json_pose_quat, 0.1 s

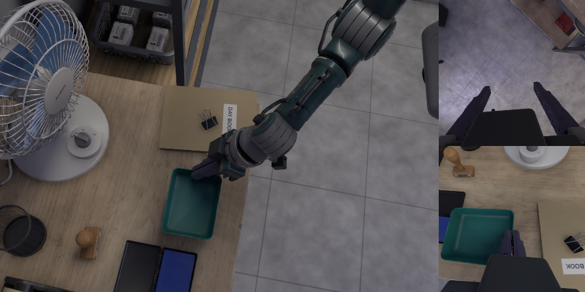R 422 -193 66, 42 -29 -86, -69 -72 -9, 2. L 305 298 245, 0 0 -100, 0 -100 0, 80. Camera 582 27 897, -25 -27 -93, -82 57 6
{"right": {"position": [0.422, -0.193, 0.066], "rotation": [0.057, 0.890, -0.370, 0.261], "gripper": 0.002}, "left": {"position": [0.305, 0.298, 0.245], "rotation": [0.000, -1.000, 0.000, 0.000], "gripper": 0.080}}

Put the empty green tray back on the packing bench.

{"right": {"position": [0.427, -0.182, 0.036], "rotation": [0.024, 0.879, -0.390, 0.272], "gripper": 0.000}, "left": {"position": [0.305, 0.298, 0.244]}}
